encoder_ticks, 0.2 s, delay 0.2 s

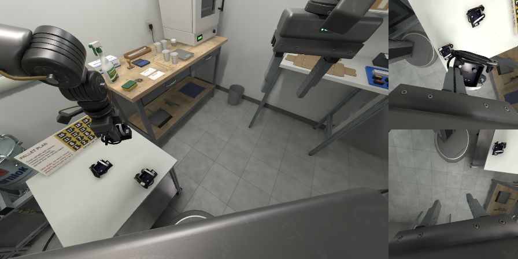R joints 161 36 -112 127 -74 58 -157, 331 -238 1306, 0 0 -100, 42 91 0, 62. L joints 122 28 -116 122 -72 19 97, 448 224 1076, -1 9 -100, 99 12 0, 2. Torso joints 776. Base. Head -9 51. Camera 125 -12 1466, 62 -10 -78, -16 -99 0
3876,2453,778,3490,1206,2708,264,62,3437,2368,726,3439,1231,2263,3150,2,776,0,0,2048,1940,2631

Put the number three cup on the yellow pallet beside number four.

3875,2453,779,3492,1207,2707,267,62,3459,2194,815,3391,1249,2338,3183,0,777,0,0,2048,1939,2631
